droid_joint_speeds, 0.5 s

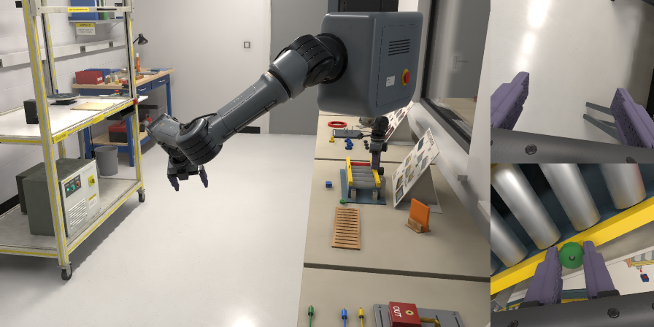R joints 33 35 66 24 40 -62 61, 297 -752 942, 0 0 -100, 23 -97 0, 27. L joints 37 44 -46 83 -65 -10 -126, 529 213 1070, 19 -50 -85, -80 -58 16, 94. Torso joints 686. Base. Camera -636 1269 1657, 62 -72 -31, -76 -65 0

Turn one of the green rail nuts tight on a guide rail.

[0.11, 0.10, 0.12, -0.22, 0.11, 0.19, 0.69, 0.80, 0.00, 0.00, 0.00, 0.00, 0.00, 0.00, 0.00, 0.00, 0.000, 0.000, 0.000, 0.000]
